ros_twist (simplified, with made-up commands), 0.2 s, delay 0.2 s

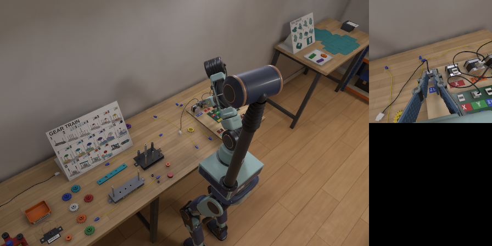R 515 -261 109, 71 2 -70, 2 -100 -1, 16. Base. Camera -437 882 1384, 48 -52 -71, -66 -75 9

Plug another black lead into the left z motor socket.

twist: {linear: {x: 0.000, y: 0.000, z: 0.000}, angular: {x: 0.00, y: 0.00, z: 0.00}}
gripper: {position: 0.000}
cmd_vel: {linear: {x: 0.000, y: 0.000}, angular: {z: 0.00}}
